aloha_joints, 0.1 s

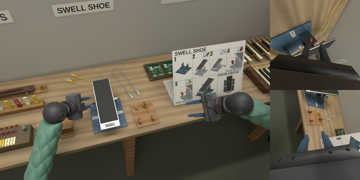R joints 67 56 -45 127 -102 72 -34, 706 -173 167, 52 54 -66, 80 -3 60, 43. L joints 56 42 -31 97 -104 72 102, 921 257 112, 54 -59 -60, 67 -14 73, 30. Torso joints 482. Base. Camera 317 224 881, 61 -21 -77, -31 -95 2
[0.980, 0.731, -0.546, 1.692, -1.810, 1.257, 1.776, 0.27, 1.165, 0.975, -0.793, 2.210, -1.785, 1.251, -0.593, 0.39, 0.482, 0.000, 0.000, 0.000]

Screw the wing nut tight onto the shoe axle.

[1.061, 0.734, -0.604, 1.735, -1.868, 1.339, 1.751, 0.22, 1.166, 0.973, -0.793, 2.209, -1.784, 1.252, -0.593, 0.39, 0.482, 0.000, 0.000, 0.000]
